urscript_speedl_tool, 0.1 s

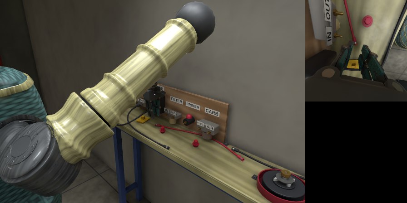R 0 483 1075, 8 99 6, -82 10 -57, 26. Camera 565, -1 36 93, 100 2 0

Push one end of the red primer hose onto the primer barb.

speedl(in_tool([0.028, -0.002, 0.039, 0.08, -0.09, -0.72]), a=5)
rq_move(196)
